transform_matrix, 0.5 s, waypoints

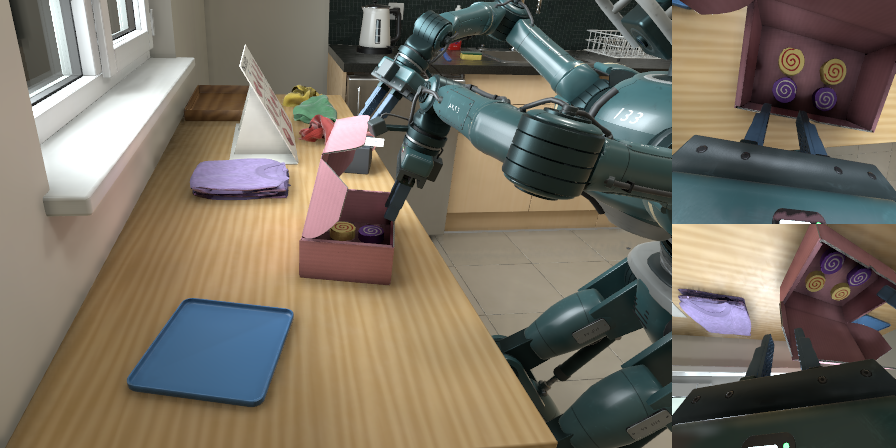R 527 -153 221, 54 23 -81, -53 84 -12, 30. L 476 56 116, 31 -4 -95, -4 -100 2, 36. Base. Camera 521 907 488, 6 -90 -43, -100 -8 4
right matrix: -0.651 -0.535 0.539 0.527 -0.500 0.836 0.226 -0.153 -0.571 -0.122 -0.812 0.221; gripper: 0.030
left matrix: 0.950 -0.041 0.309 0.476 -0.031 -0.999 -0.036 0.056 0.310 0.024 -0.950 0.116; gripper: 0.036
base: 0.000 0.000 0.000

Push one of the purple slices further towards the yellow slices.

right matrix: -0.651 -0.535 0.539 0.527 -0.500 0.836 0.227 -0.152 -0.572 -0.122 -0.811 0.222
left matrix: 0.954 -0.007 0.301 0.485 -0.001 -1.000 -0.019 0.050 0.301 0.018 -0.954 0.100
